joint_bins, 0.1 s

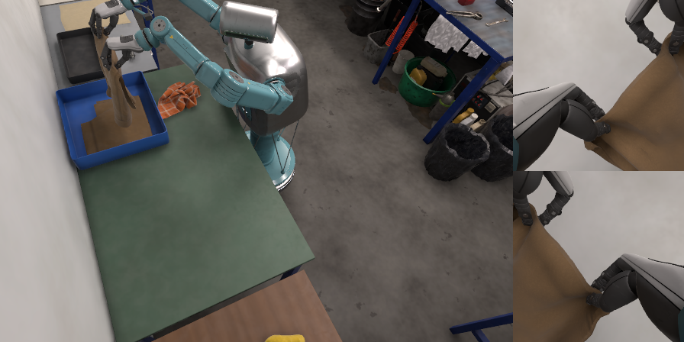R joints 143 37 -91 92 68 -65 48, 667 -156 1191, 53 0 -85, 83 21 51, 3, tips 16 32 125, 22 49 125, 7 50 126. L joints 146 16 -95 81 65 -69 61, 667 24 1191, 53 1 -85, -84 17 -52, 3, tips 16 -32 124, 21 -50 125, 8 -50 126. Torso joints 150. Base. Camera 663 1007 1977, -29 -45 -84, -90 43 8

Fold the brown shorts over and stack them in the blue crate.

125 127 128 124 124 132 127 0 128 128 128 128 128 128 128 128 128 125 126 127 122 125 131 126 0 128 128 128 128 128 128 128 128 128 128 128 128 128
